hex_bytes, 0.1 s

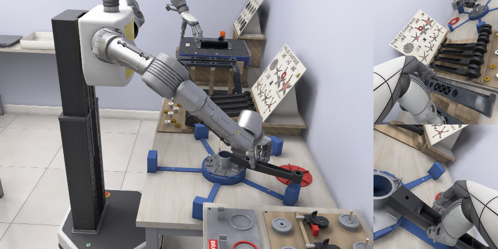R 282 738 1142, 5 100 -4, 61 0 79, 28, tips 15 28 134, 24 71 135, 7 72 136, -11 72 132. L 33 527 2090, 0 100 0, -75 0 66, 104, tips 9 10 133, 25 -112 135, 6 -113 135, -11 -113 131. Base. Camera 1620, 2 46 89, 100 -4 0

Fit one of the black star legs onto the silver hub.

7F97FC7FD7F77AF7FEE05800800800800800800800800800800800800800800800800800800000800800800800800800800800800800800800800800800
